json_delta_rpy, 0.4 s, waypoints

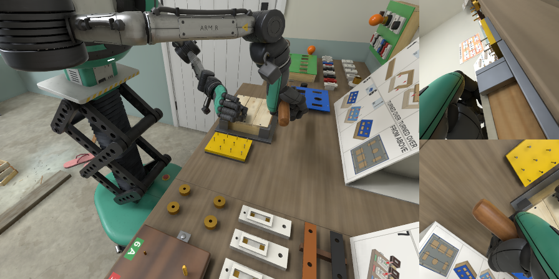R 700 -42 944, 86 29 -41, -45 8 -89, 0, tips 17 65 103, 21 42 63, 6 41 64, -9 34 61, -18 29 64. L 551 15 868, 99 -6 -16, 5 100 -7, 0, tips 18 -38 106, 19 -50 107, 6 -43 70, -10 -41 62, -21 -40 56. Base. Camera 645 -493 1185, -31 72 -62, 92 38 -2

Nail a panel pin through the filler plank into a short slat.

{"right": {"position": {"x": -1.3, "y": 0.0, "z": 1.3}, "rotation": {"roll": 1.2, "pitch": 0.8, "yaw": 0.0}, "thumb": {"thumb_x": 3.0, "thumb_y": 19.4, "thumb_z": -18.2}, "index": {"index_x": -0.3, "index_y": -3.4, "index_z": -2.8}, "middle": {"middle_x": 0.6, "middle_y": 0.9, "middle_z": -2.3}, "ring": {"ring_x": -0.9, "ring_y": 1.4, "ring_z": -4.6}, "little": {"little_x": 2.2, "little_y": -0.2, "little_z": -1.2}}, "left": {"position": {"x": -0.1, "y": -1.0, "z": -5.0}, "rotation": {"roll": -2.1, "pitch": 0.4, "yaw": 0.1}, "thumb": {"thumb_x": 0.0, "thumb_y": -0.5, "thumb_z": -0.2}, "index": {"index_x": 0.0, "index_y": 1.1, "index_z": -0.8}, "middle": {"middle_x": 0.0, "middle_y": 0.0, "middle_z": -0.8}, "ring": {"ring_x": 0.0, "ring_y": 0.0, "ring_z": -0.5}, "little": {"little_x": 0.1, "little_y": 0.0, "little_z": -0.7}}, "base": {"forward": -0.1, "left": -0.1, "turn_left": 0.0}}
